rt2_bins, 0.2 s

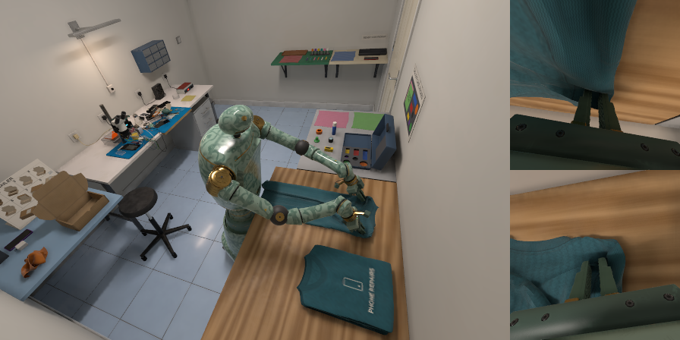R 738 -103 820, 55 8 -83, 12 -99 -1, 14. L 732 105 821, 56 -9 -82, 16 99 0, 13. Base. Camera 603 -855 1884, -34 66 -67, 93 34 -14

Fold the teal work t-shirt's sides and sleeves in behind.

0 128 128 131 128 128 128 223 128 128 130 128 128 128 226 128 128 128
